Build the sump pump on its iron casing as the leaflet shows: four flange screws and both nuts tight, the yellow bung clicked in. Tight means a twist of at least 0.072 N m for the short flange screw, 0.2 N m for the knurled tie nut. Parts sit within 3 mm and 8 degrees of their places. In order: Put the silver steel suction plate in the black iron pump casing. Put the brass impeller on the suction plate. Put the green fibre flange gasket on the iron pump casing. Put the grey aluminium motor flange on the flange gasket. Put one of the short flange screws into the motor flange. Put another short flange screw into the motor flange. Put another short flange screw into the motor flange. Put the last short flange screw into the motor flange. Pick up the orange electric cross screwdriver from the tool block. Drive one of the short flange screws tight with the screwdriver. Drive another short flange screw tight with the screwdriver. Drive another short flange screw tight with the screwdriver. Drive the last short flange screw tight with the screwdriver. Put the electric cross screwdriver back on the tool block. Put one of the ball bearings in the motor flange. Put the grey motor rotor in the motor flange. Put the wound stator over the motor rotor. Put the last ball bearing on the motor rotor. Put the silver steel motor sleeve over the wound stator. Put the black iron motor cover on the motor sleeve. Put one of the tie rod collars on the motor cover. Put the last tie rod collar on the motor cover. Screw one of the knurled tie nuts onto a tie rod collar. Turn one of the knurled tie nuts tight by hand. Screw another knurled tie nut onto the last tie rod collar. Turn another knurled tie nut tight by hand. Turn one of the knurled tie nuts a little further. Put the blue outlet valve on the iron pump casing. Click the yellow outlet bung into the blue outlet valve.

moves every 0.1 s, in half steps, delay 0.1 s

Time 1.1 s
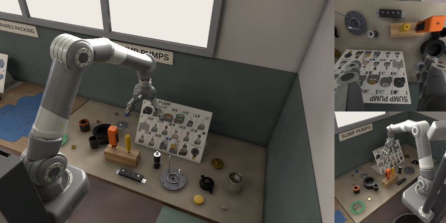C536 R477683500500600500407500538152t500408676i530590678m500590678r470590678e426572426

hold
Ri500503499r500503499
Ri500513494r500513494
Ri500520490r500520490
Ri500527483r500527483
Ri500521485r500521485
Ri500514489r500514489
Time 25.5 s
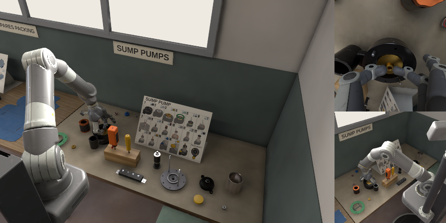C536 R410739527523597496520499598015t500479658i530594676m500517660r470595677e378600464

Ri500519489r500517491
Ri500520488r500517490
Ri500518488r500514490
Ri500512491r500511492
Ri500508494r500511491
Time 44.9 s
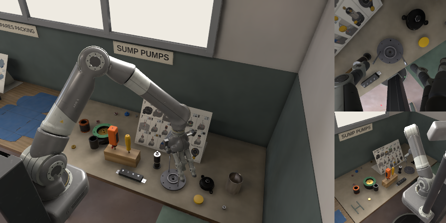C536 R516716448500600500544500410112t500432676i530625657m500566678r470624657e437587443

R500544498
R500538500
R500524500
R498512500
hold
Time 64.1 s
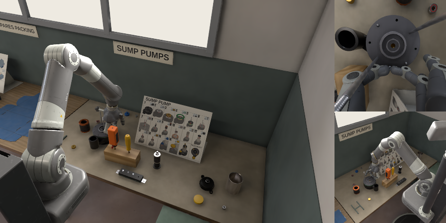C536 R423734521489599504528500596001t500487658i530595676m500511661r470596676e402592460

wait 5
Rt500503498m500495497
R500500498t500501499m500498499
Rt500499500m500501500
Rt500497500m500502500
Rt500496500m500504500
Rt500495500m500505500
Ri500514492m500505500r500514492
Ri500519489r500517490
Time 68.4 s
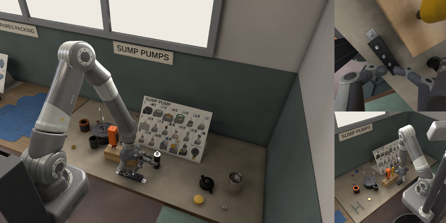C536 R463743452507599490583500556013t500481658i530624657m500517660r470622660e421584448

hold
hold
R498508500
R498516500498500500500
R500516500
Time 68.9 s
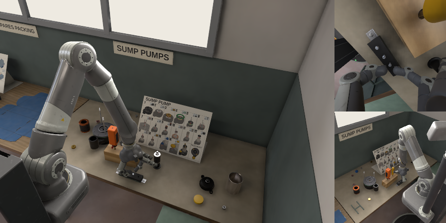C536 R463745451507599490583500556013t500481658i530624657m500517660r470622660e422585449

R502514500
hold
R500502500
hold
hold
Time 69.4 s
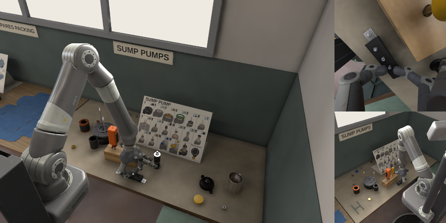C536 R463747452507599490583500556013t500481658i530624657m500517660r470622660e423587450

Rt500504500m500496500r500503497
Rt500505500m500495500
hold
Rt500504500m500495500
Rt500504500m500495500
Rm500495500
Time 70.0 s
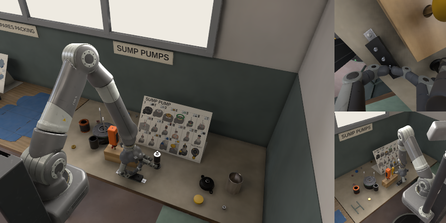C536 R463747451507599490583500556002t500486658i530624657m500511660r470621660e423586450

Rt500500499m500499499
Rt500501498i500496503m500496497r500502498
Rt500502498i500493506m500494496r500497503
Rt500503498i500492506r500493505
Rt500504498i500492506r500492506
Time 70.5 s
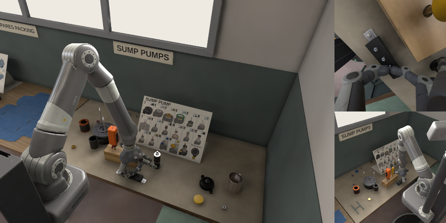C536 R463747452507599490583500556001t500486658i530618662m500510660r470617664e423586450

R500498500i500492506r500492506
R500490500i500492505r500492505
R500478500i500492505
R500462502i500492505
R499446504i500492505r500494503
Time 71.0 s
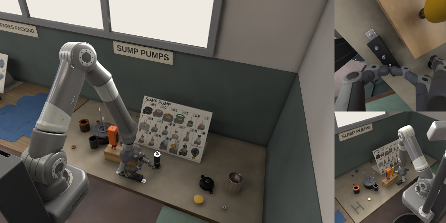C536 R463742452507599490583500556001t500486658i530606670m500510660r470606671e420583447

R494422509i500492505r500493504
R488400518500500500500i500492504r500493504
R482390529
R476390540
R466396550i500498501r500498500
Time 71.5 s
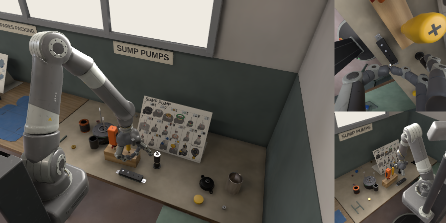C536 R459715458507599491583499556001t500486658i530596676m500510660r470598675e403569430

R456402557498498500500
R448412565498486500500r500498500
R441422572498474502500
R432434578498466502500
R425446581498460500500
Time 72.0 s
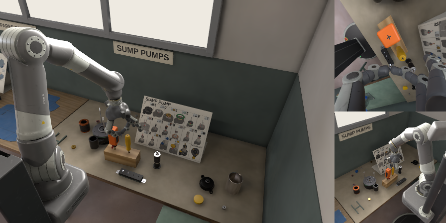C536 R444692476508599491572500569001t500486658i530595676m500510660r470595676e396563416

R420458584500454500500
R417472588500450502500
R417486588500448502500
R417500590500446500500e467516542
R417516588500446500500e463522552
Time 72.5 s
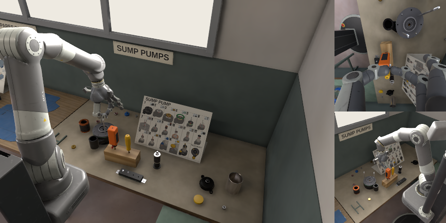C536 R421685500512599496531501595001t500486658i530595676m500510660r470595676e389566422

R422530586502448500500
R428546584502450502500
R437560579502454502500
R446576575502462500500
R456590567502472500500
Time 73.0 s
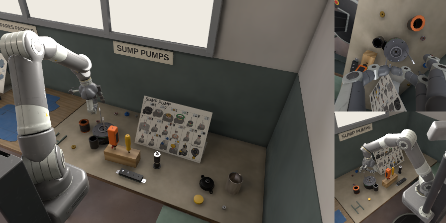C536 R402699523513599500486501599001t500486658i530595676m500510660r470595676e381577441

R468600551502486500500
R480602537
R491590523
R498576510
R502554502
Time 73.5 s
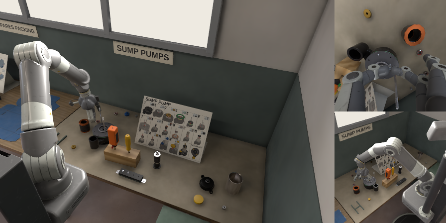C536 R396725532513599501480502598001t500486658i530595676m500510660r470595676e377591457

R502536500e495516513
R502516500e495508505
hold
R502500498
hold
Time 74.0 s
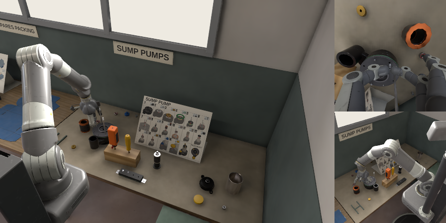C536 R396730532513599502480501598001t500486658i530595676m500510660r470595676e377594459

hold
hold
R500502498
R500506498502500500500
R500510498
R500510498
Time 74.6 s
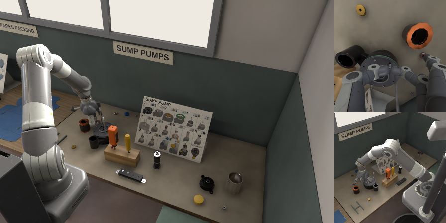C536 R396731532512599503480500598001t500486658i530595676m500510660r470595676e377594459

R500508500
R500504500
R500504500
R500506500
R500508500
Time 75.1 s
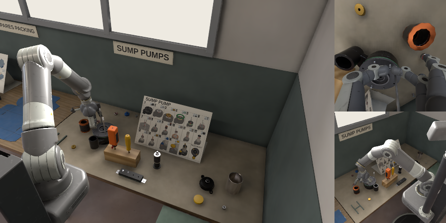C536 R396733532512599503480500598001t500486658i530595676m500510660r470595676e377595460

R500510500
R500508500
Rr500499501
hold
hold
Rt500502499m500497498
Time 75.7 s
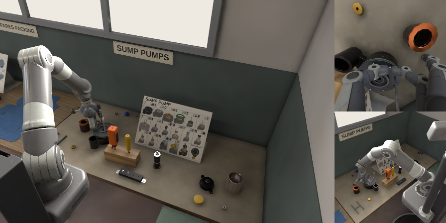C536 R396734532512599503480500598001t500486658i530595676m500511660r470595676e377596461

Rt500500501m500499500r500501499
Rt500498500m500502500
Rt500497500m500503500
Rt500495500m500505500
Ri500512494m500505500r500512494
Ri500517491r500520489
Ri500520487
Ri500515489r500515490
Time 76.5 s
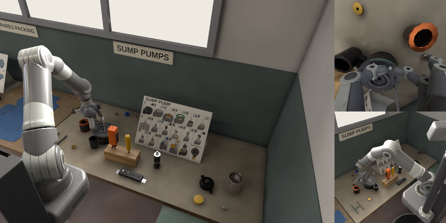C536 R396734532512599503480500598012t500482658i530608670m500517660r470610668e377596461

Ri500513490r500511491
R500488500r500508493
R500466498i500505496r500505496
R503434495
R507402487i500501499r500501499
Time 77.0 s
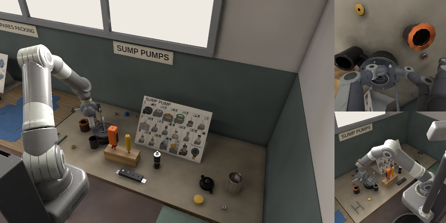C536 R396729531512599503480500598013t500481658i530624658m500517660r470624657e377591457

R513386474
R522384460498502502500
R533392445497512504500
R547404430497528505500
R559420418498542510500
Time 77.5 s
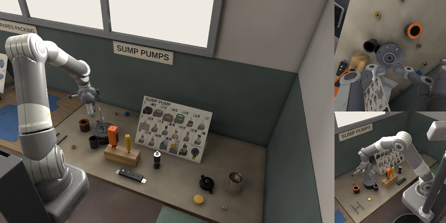C536 R402699521510599503486499599013t500481658i530624657m500517660r470624657e384573436

R569440410499552514500
R576462403499558514500
R581480400499562514500
R583498398503566515500
R585516401505566515500
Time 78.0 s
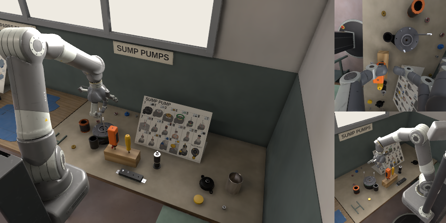C536 R422687495498600502539499592013t500481658i530624657m500517660r470625657e396563414

R584532405506562513500
R581546410506560509500
R574560413509554508500e516500499
R567574419509546506500e515506525
R559586430505532503500
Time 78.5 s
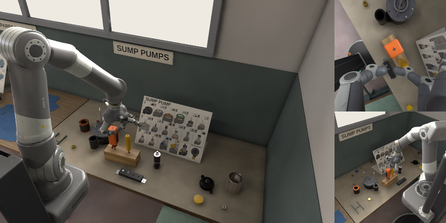C536 R444699470490599514583500556013t500481658i530624657m500517660r470625657e403562411

R551596439
R541604449
R528610461
R516608473
R507594483500500498500
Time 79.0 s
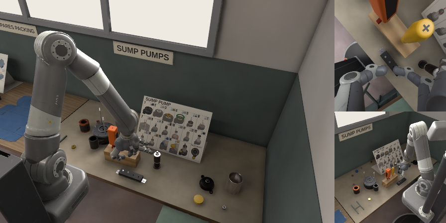C536 R456728455491598516588501548013t500481658i530624657m500517660r470625657e420574434

R502572492
R500550500
R500530502
hold
R498500502
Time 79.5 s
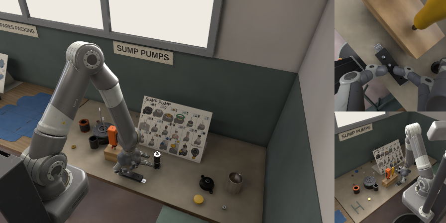C536 R457744454491598516588500548013t500481658i530624657m500517660r470625657e431582439

hold
hold
hold
hold
R500508502
R502518502
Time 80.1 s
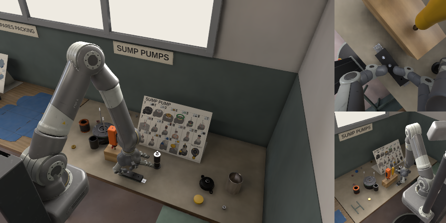C536 R456743454491598516588500548013t500481658i530624657m500517660r470625657e432582440

R502518502
R500514502
hold
R500502500
hold
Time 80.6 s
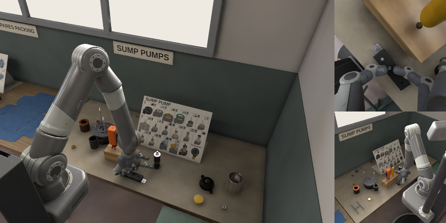C536 R456747454491598516588500548013t500481658i530624657m500517660r470625657e434584441

hold
Rt500504500m500495500
Rt500505500
Rt500505500m500495500
Rt500504500m500495500
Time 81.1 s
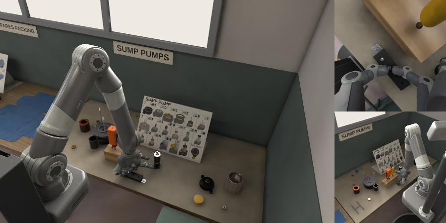C536 R456747454491598516588500548004t500485658i530624657m500513660r470625657e435584441

Rt500504500m500495500
Rt500499500m500499500
Rt500501498i500498501m500497498r500498502
Rt500503497i500493506m500494496r500493506
Ri500492506r500493506
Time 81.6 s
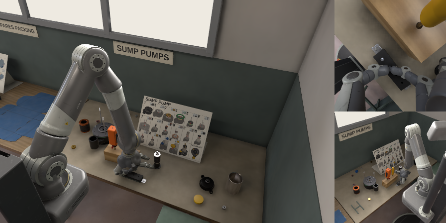C536 R456747454491598516588500548002t500486658i530622659m500510660r470622659e434584441

Rt500504498i500492506m500494497r500492506
Ri500492506r500492506
Ri500492505r500492506
Rt500504497i500492505r500492505
R500498500i500492505r500492505
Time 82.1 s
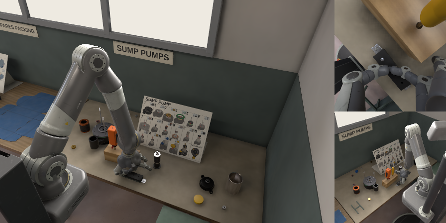C536 R456747454491598516588500548001t500486658i530609668m500510660r470610668e434584441

R500488500i500492505r500492505
R500476500i500492504r500492505
R500460500i500492504r500492504
R497442504i500493504
R496416509
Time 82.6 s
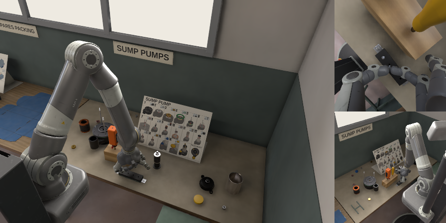C536 R456738455492598516588500548001t500486658i530597675m500510660r470598675e427578437

R491392516498498500500r500497501
R488382530498492500500
R488384542500484500500
R486392558498470502500
R483402574498458502500
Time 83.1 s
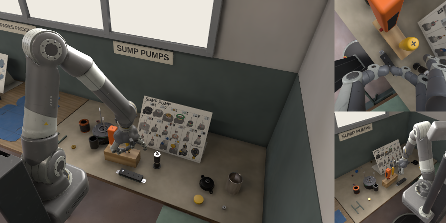C536 R453707464490598515581499559001t500486658i530595677m500510660r470595676e407564417

R479420594498448502500
R474440609500440502500e488512540
R468468620500434500500
R461492623500432500500
R457512622500434502500
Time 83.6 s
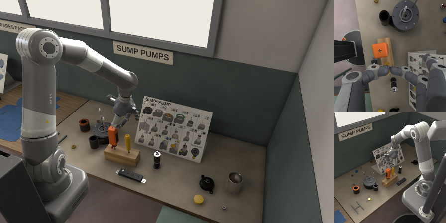C536 R445694493484599506536500593001t500486658i530595677m500510660r470595676e404568428

R454528617502436502500
R447542612502440500500
R443552605502444500500
R440560598502446500500
R437566592504448501500
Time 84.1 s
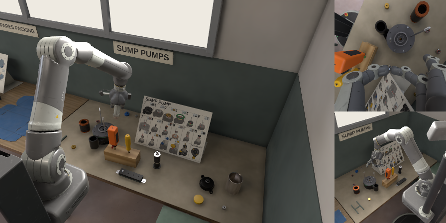C536 R430705523483598495480501598001t500486658i530595677m500510660r470595676e404584452

R435572581504452503500e488570571
R439576572502456500500
R449574553502464500500
R465568534502476500500
R483552515504488501500
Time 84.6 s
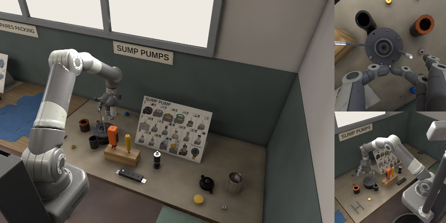C536 R416725540485598489445501584001t500486658i530595677m500510660r470595676e401603469

R493536505
R498518500
hold
hold
R500500500500500500500
R500506500
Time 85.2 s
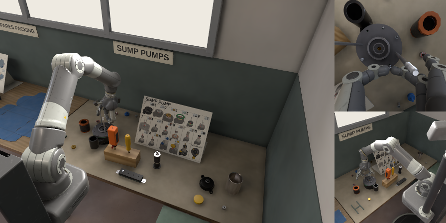C536 R415730540485598490444500583001t500486658i530595677m500510660r470595676e402605470

R500510500
R500510498
R502508498
R502508500
R500506500
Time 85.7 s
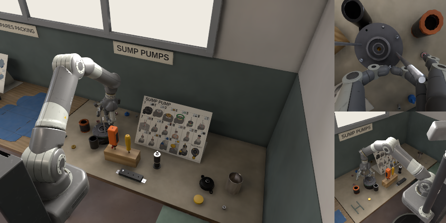C536 R415732540485598490444500583001t500486658i530595677m500510660r470595676e402606471

R500506500
R500506500
R500510500
R500510500
hold
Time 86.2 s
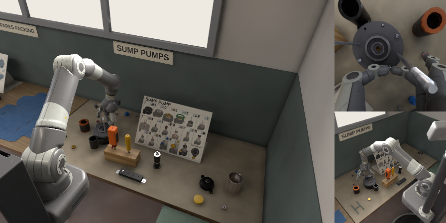C536 R415734540485598490444500583001t500486658i530595677m500510660r470595676e402607472

hold
Rt500503499m500495498
Rt500501499m500498499
Rt500499500m500501500
Rt500497500m500502500
Rt500496500m500504500
Rt500495500m500505500
Rt500497500i500515492m500505500r500514493
